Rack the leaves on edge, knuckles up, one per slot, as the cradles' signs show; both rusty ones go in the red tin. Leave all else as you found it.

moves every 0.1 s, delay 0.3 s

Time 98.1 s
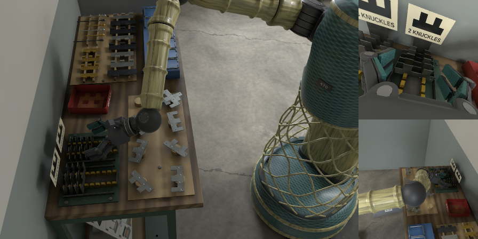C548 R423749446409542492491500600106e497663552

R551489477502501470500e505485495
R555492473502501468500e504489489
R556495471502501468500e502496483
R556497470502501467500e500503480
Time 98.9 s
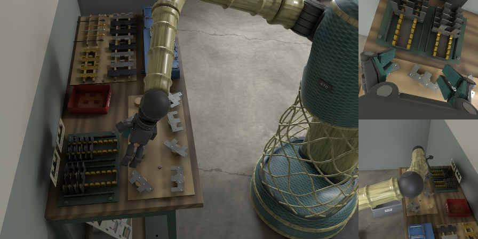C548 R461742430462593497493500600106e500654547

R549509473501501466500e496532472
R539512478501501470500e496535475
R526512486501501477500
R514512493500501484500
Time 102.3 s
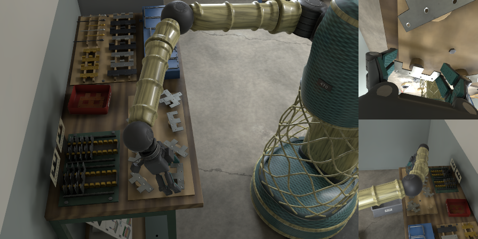C548 R495750412540591503495499600099e498677527

R455486501498499532500e508465504
R448489501498499534500e508470504
R445492501498499535500e507476502
R444495501498499534500e507480499
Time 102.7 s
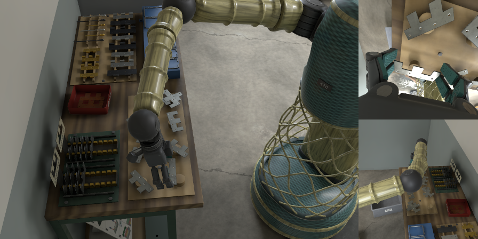C548 R486743412516599502494499600099e500665528

R443498501498499534500e507484496
R443500501498499534500e506489493
R444502501498499534500e504496490
R445505501497499533500e502503486
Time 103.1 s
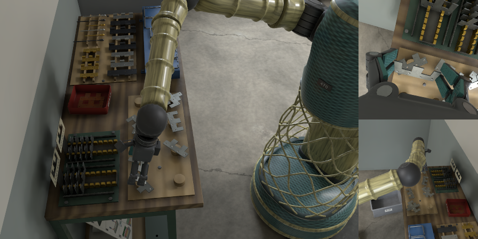C548 R463740413467594498493499600099e503655529

R450508501497498531500e501509484
R460510500498498527500e500514483
R473510500499499521500e499516485
R484508500499500514500
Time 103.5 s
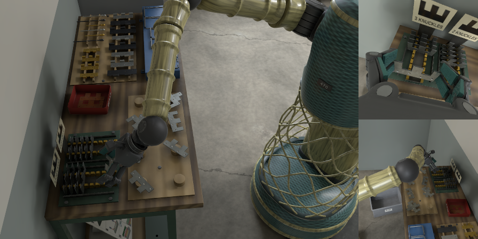C548 R439741413427568495492500600099e504653524

R493506500499500508500
hold
hold
hold
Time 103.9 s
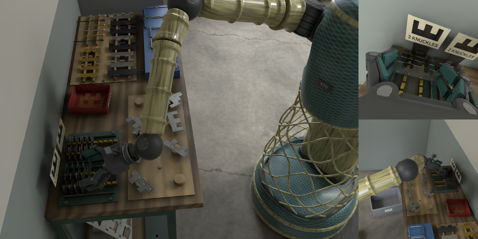C548 R425744413410543492491500600099e504659518

R499503500
R499507500499500501500
R500510501
R500511501
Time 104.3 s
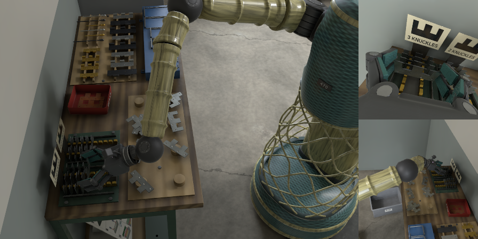C548 R425745413409540491491500600099e504659518

R500510500
R499509500
R499504500
hold
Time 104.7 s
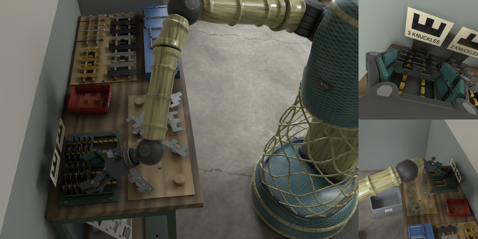C548 R425749413409540491490501600099e504661517

hold
R499500500500500500510
R499500500500500500507
R500500500
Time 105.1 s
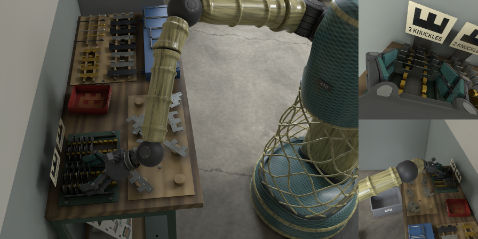C548 R425751413409540491490501600099e504663516

hold
R503497500
R507493500e500496504
R511489500501498496500e499491510
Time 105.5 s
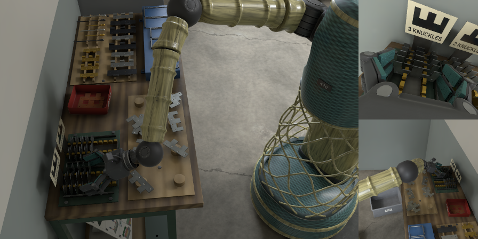C548 R424751413409540491490501600106e504663516

R514489500502495489500e499485518
R519490498503492480500e499482523
R526492496505490473500e499483525
R530492494507488469500e499487523
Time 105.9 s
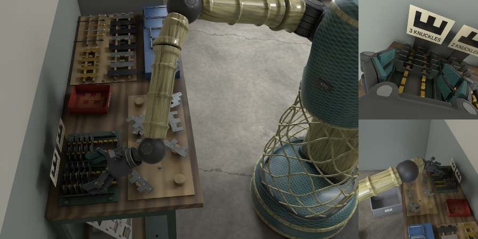C548 R428748413411544489488500599106e504661518

R531494493508487468500e498496516
R531496493509487468500e496507508
R533498492512486467500e495517496
R536500492515485464500e496526480
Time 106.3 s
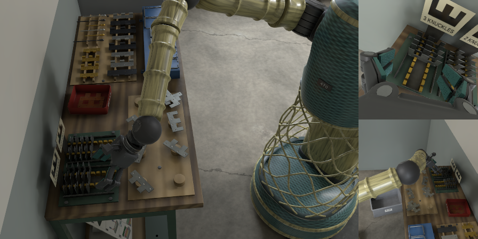C548 R439745412436575483473499596106e503654528

R537502492518484463500e500531462
R536505492521484463500e507537444
R531507493520485468500
R523509494518488474500
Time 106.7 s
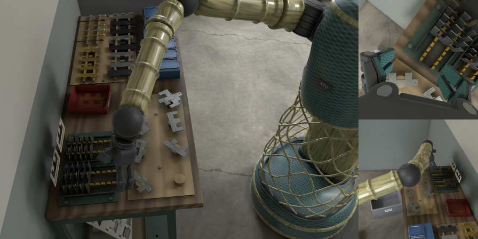C548 R453744409483598492453499588106e502659526

R514507498514491482500
R508507499510494488500
R504505501506497494500
hold
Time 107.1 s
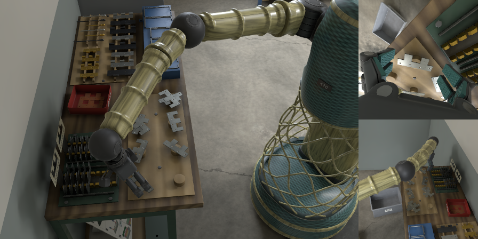C548 R464746406524595520436500577106e506674503

hold
hold
hold
hold
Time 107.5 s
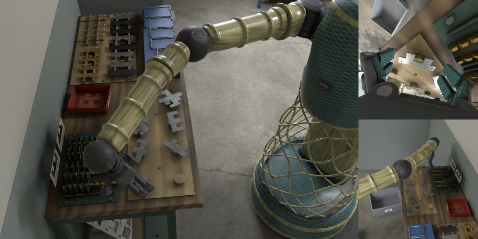C548 R466748407530591527433500574106e510680493

R500503499
R500508498
R500513498
R500515499
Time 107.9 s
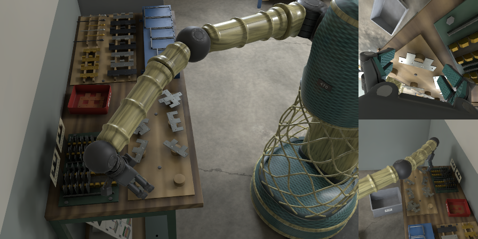C548 R466748406530591527433500574106e510680493

R500512500
R500509500
hold
hold
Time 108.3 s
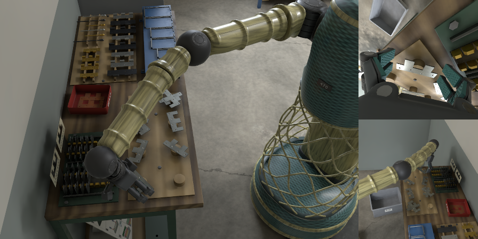C548 R465754406530591528433500574106e511683491

hold
R500500500500500500484
hold
R501500500
hold
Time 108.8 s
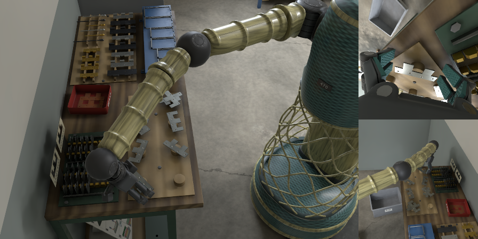C548 R465755406530591527433500574106e511684491

R500499500
R500496500
R501491500
R501484500
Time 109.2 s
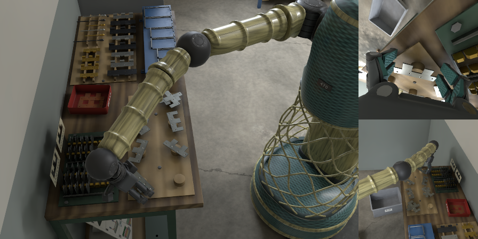C548 R465756406530591528433500574099e511684491

R500480501500500501500e499491505
R496479504497502508500
R491482508493505516500
R485483518490508522500
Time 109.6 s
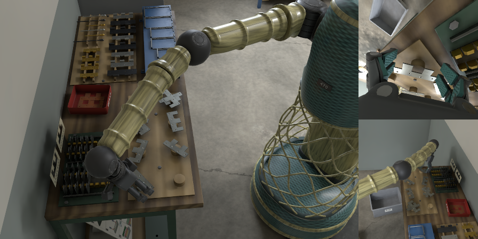C548 R465752406530591527433500574099e511682492

R480486525488509526500e484457568
R474488531486510530500e487459571
R468491536485511533500e493461570
R466493539484512535500e499464564
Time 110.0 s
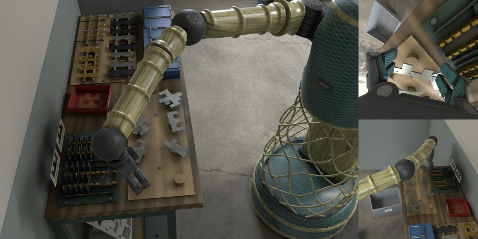C548 R462745410512598518439492579099e506669507

R467496539485512534500e502472553
R467499538486511533500e503481540
R468502534487510531500e501490528
R469504532488510530500e498501520
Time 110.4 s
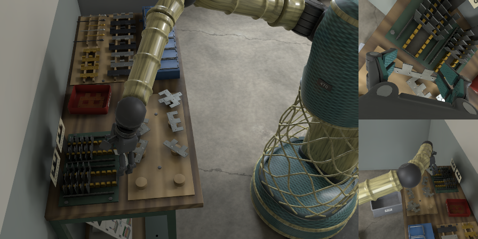C548 R449741425466594499458486590099e502652536

R471506527489510528500e495511511
R474509522490509526500e493519504
R481509513492507520500
R488508506495504514500
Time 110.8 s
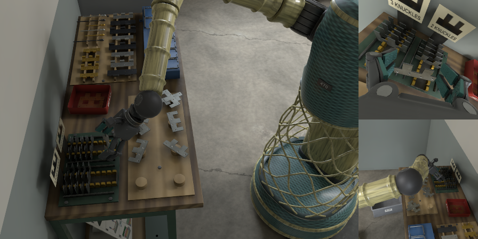C548 R435742440427568490478491597099e502647550

R494504502498503508500
hold
R500499500
hold
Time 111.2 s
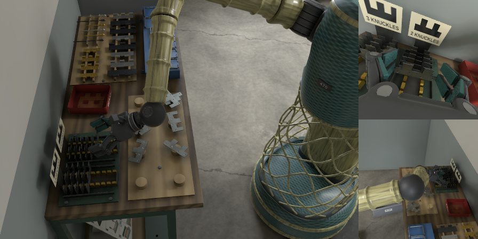C548 R427745446410543490489499599099e500654550

hold
R500502500
R499505500500502500500
R500509500
R501511499
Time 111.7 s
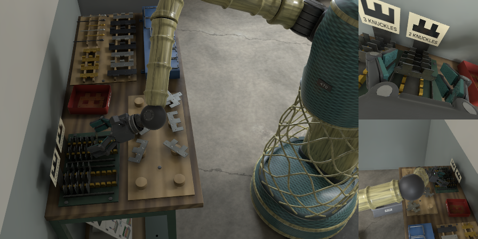C548 R426746446409540492491499600099e500655549

R500509500
R500506500e498506501
hold
hold
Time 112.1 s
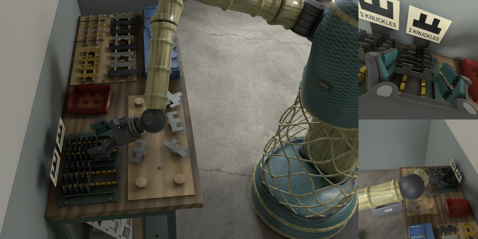C548 R426749446409540493492499600099e499657547

hold
R501500500500500500510
R500500500500500500507
hold
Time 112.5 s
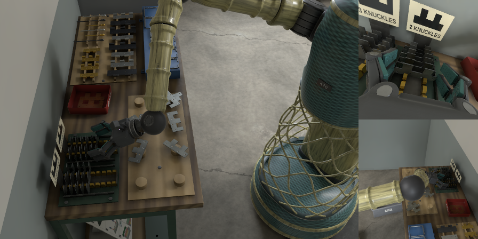C548 R426751446409541493492500600099e499658547

hold
R501499500
R504496500
R508491501
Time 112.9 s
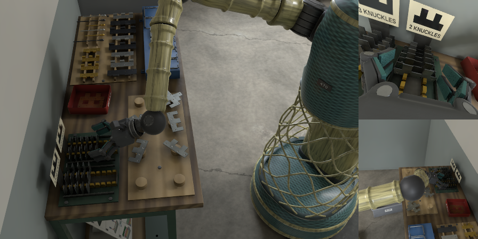C548 R426751446409541493492500600106e499659547

R513486502497503499500
R517481503493508499500
R523479506485516498500e500498508
R531481510476524496500
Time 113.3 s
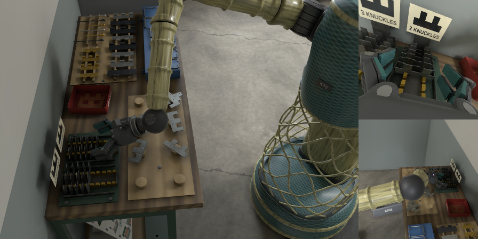C548 R428749447409541493493500600106e499657548

R536484514471529495500
R538486515469531495500e498506510
R540489515469532495500e496512513
R540492516469532495500e496513514
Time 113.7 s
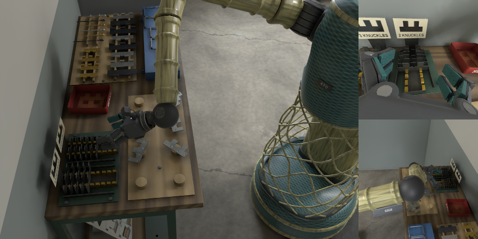C548 R439741450411545506520526594106e499656551

R539495517469533494500e496514516
R540497516469533494500e496515519
R540498516468533495500e497515522
R539500516468533495500e498515526
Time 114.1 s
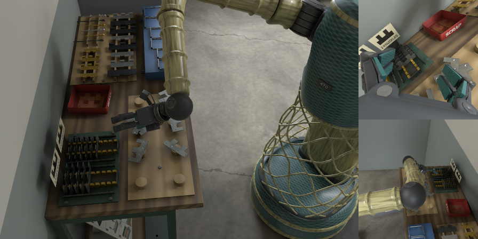C548 R456736457422559521559559555106e498659557

R538501516469532494500e499516529
R538503516469532494500e500518532
R538506515468533494500e501521536
R537507515468533494500e503520538
